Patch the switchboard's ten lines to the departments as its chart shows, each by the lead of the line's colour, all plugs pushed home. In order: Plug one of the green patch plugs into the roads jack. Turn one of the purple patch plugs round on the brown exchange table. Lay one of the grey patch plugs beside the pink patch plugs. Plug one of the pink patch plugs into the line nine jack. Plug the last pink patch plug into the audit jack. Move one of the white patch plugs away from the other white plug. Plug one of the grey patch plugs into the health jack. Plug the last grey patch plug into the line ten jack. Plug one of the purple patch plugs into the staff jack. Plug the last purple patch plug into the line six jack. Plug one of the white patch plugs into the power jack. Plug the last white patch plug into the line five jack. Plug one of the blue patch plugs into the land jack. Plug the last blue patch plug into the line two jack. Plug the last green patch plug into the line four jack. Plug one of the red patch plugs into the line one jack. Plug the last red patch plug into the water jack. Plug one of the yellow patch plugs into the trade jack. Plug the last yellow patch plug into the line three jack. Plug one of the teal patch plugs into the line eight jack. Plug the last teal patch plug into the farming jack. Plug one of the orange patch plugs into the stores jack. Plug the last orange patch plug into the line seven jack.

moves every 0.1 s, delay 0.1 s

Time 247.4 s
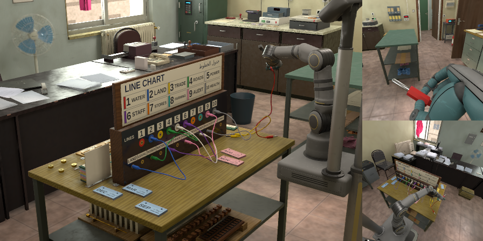C519 R610639872466567565589501545002t514529589i515549591m506538553e645608760

R490442497507490504500
R489442496506491504500
R489442495506492505500
R489442495506492504500
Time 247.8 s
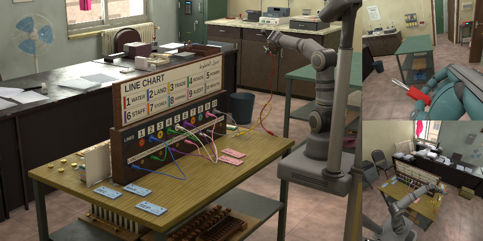C519 R606618870455560566583501556002t514529589i515549591m506538553e646608758

R489443494506492504500
R488448491506492504500
R487454487505493503500
R486464481504494503500
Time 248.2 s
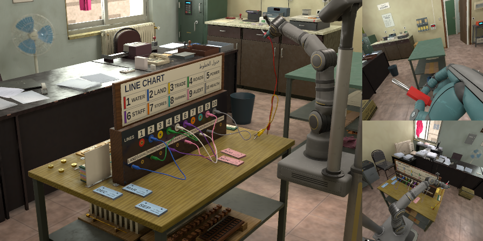C519 R602598868445553565577501564002t514529589i515549591m506538553e645608758

R485473475502495502500
R483483469501496501500
R482488464500497500500
R482492462500497500500
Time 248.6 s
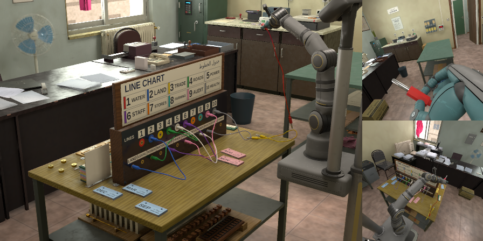C519 R596589858440550563573500569002t514529589i515549591m506538553e646608755

R483493463500497500500
R485494467
R487495472500498500500
R490497480
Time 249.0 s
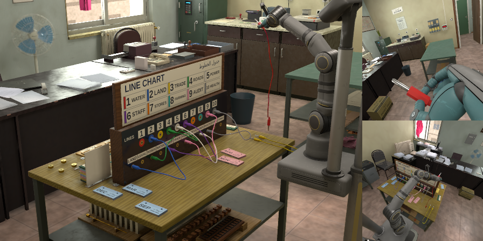C519 R590586845439550561571500571002t514529589i515549591m506538553e648608749

R493498487
R496499494499499500500
hold
hold
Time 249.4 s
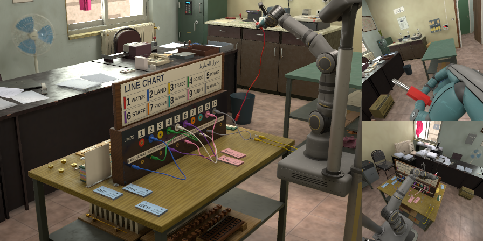C519 R588586840438550560570500572002t514529589i515549591m506538553e649608748

hold
hold
hold
Rt505524484
